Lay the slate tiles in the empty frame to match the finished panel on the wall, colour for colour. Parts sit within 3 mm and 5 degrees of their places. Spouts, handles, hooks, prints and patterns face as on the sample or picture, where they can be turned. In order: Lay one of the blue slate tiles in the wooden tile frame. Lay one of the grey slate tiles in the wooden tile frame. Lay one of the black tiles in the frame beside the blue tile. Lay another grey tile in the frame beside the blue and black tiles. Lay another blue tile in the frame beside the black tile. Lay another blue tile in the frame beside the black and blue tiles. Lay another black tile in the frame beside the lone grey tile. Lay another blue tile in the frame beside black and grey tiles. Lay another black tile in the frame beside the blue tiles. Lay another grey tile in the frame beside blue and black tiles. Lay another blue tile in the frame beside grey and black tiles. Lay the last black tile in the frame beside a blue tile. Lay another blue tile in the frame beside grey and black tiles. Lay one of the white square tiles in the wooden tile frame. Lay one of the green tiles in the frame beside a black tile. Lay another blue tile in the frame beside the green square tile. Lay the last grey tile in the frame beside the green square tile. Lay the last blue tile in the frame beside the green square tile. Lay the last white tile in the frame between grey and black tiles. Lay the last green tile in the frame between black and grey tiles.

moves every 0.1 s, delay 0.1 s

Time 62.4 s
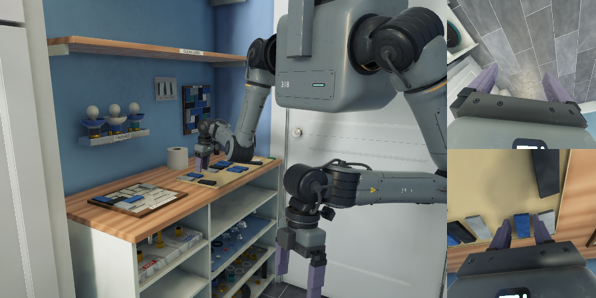C512 R480609627487599507447499415045e516566545 L539608401494600492544495410094e631560418

R541500533
R541500533
R541500533
R538500531
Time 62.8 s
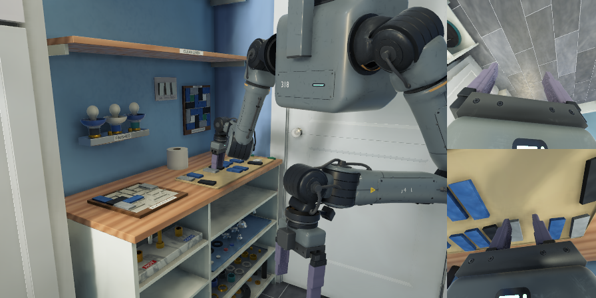C512 R498609642487599507447499415045e518564556 L539608401494600492543495410094e631560418

R533500527
R524500520
R516501513
R508504506
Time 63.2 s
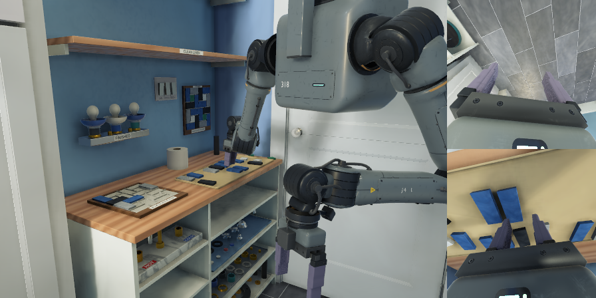C512 R510609652487599508447500415045e522562563 L539609402494600492544495410094e631560418

R503507501
hold
hold
hold
